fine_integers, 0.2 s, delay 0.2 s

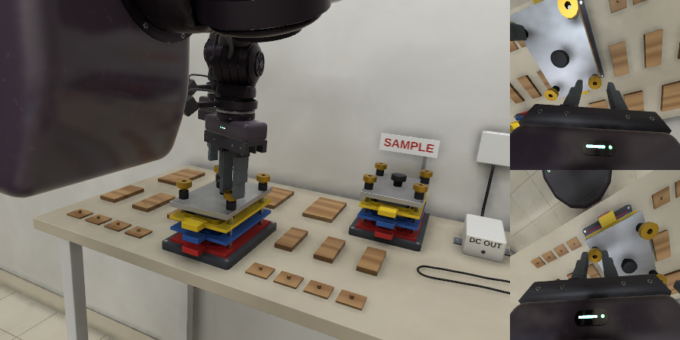R 367 -46 132, 0 0 -100, 38 93 0, 25. L 491 54 144, 0 0 -100, 37 93 0, 46. Base. Camera -201 -371 354, 86 43 -28, 46 -89 6
36670,-4621,13152,6062,30809,61,2518,49065,5439,14436,-5987,-30787,-22,4592,0,0,0

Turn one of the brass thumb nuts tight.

36599,-4663,13230,6055,30821,29,0,49041,5495,12495,-6013,-30864,32,592,-14,-7,-3
